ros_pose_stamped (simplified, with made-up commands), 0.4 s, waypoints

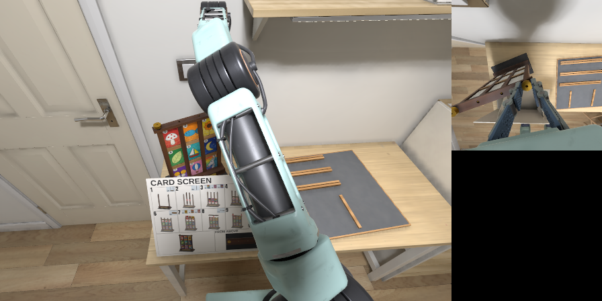R 665 127 378, -1 0 -100, 29 -96 0, 23. Base. Camera 1 131 831, 69 -4 -72, -5 -100 0
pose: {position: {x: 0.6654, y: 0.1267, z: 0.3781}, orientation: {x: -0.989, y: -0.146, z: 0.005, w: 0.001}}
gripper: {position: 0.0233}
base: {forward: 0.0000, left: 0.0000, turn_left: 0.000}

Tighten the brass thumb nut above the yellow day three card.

pose: {position: {x: 0.6651, y: 0.1261, z: 0.3764}, orientation: {x: -0.885, y: -0.465, z: 0.005, w: 0.000}}
gripper: {position: 0.0340}
